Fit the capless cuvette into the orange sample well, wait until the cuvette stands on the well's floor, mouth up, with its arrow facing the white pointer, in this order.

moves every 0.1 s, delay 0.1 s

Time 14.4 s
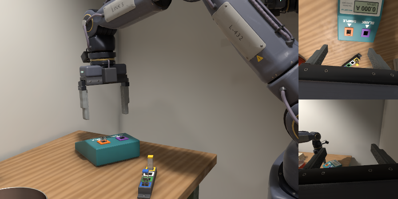C512 R568484521402507517518505598110e672467449 L475557466505599491585500553106e526476418

hold
hold
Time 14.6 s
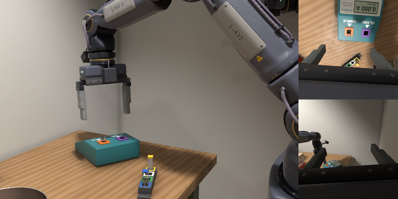C512 R568484521402507517518505598110e672467449 L475557465505599491585500553110e526476418

hold
hold
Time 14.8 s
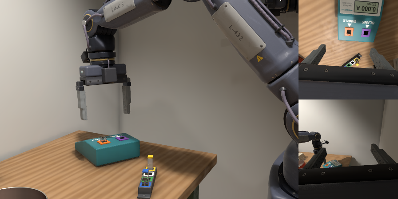C512 R568484521402507517518505598110e672467449 L475557465505599491585500553110e526476418

hold
hold
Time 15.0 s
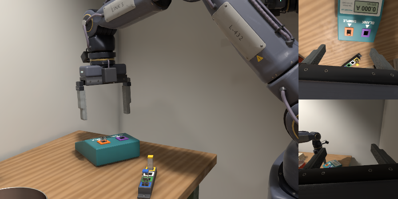C512 R568484521402507517518505598110e672467449 L475557465505599491585500553110e526476418

hold
hold
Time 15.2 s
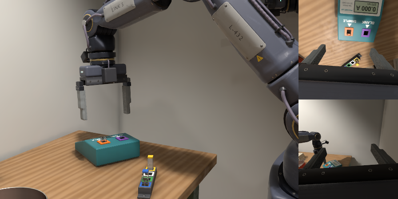C512 R568484521402507517518505598110e672467449 L475557465505599491585500553110e526476418

hold
hold
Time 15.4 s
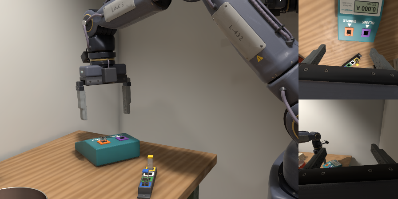C512 R568484521402507517518505598110e672467449 L475557465505599491585500553110e526476418

hold
hold
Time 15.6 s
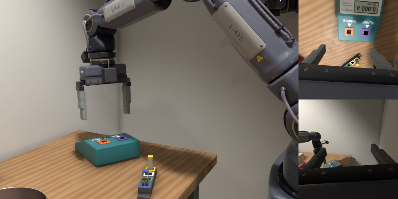C512 R568484521402507517518505598110e672467449 L475557465505599491585500553110e526476418

hold
hold
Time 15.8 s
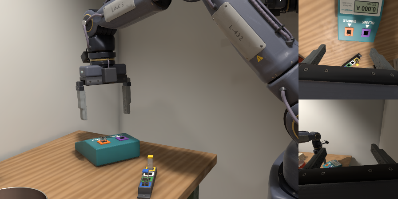C512 R568484521402507517518505598110e672467449 L475557465505599491585500553110e526476418

done
